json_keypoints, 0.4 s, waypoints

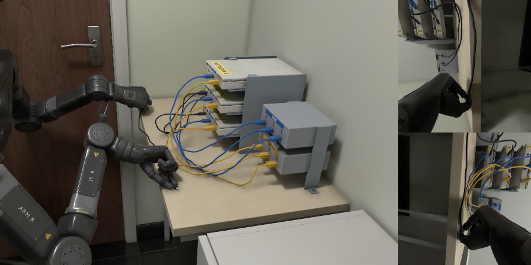R 504 -114 10, 47 -65 -60, 85 52 11, 0, tips 12 36 124, 16 56 127, 7 43 72, -10 40 64, -22 39 58. L 508 406 10, 41 69 -60, -89 43 -11, 0, tips 11 -35 125, 16 -55 126, 6 -44 71, -10 -40 63, -21 -40 56. Base. Camera 330 -893 576, 27 85 -46, 96 -28 4
{"right": {"points": [447.4, -36.1, 82.2, 495.2, -118.8, 9.0, 512.2, -108.5, 11.2], "thumb": [11.5, 35.8, 124.4], "index": [15.9, 55.9, 126.6], "middle": [6.7, 43.4, 72.0], "ring": [-10.1, 40.2, 63.7], "little": [-21.5, 39.3, 57.9]}, "left": {"points": [459.1, 324.2, 82.8, 498.9, 410.8, 9.2, 516.7, 402.1, 11.3], "thumb": [11.4, -35.4, 124.6], "index": [16.0, -55.2, 126.4], "middle": [6.3, -43.6, 70.9], "ring": [-9.8, -40.3, 62.7], "little": [-21.1, -39.5, 56.3]}, "base": [0.0, 0.0, 0.000]}

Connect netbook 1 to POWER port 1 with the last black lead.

{"right": {"points": [448.1, -36.9, 89.4, 494.8, -119.7, 15.5, 511.8, -109.4, 17.4], "thumb": [15.7, 44.4, 122.1], "index": [16.8, 47.8, 122.7], "middle": [6.7, 43.5, 67.8], "ring": [-10.0, 40.2, 59.7], "little": [-20.6, 39.8, 55.2]}, "left": {"points": [459.7, 325.6, 89.7, 498.1, 412.1, 15.2, 516.3, 403.3, 17.2], "thumb": [16.4, -45.4, 121.7], "index": [17.5, -46.1, 123.7], "middle": [6.3, -43.6, 66.6], "ring": [-9.7, -40.8, 58.4], "little": [-21.1, -40.6, 54.0]}, "base": [-0.1, 0.0, 0.000]}
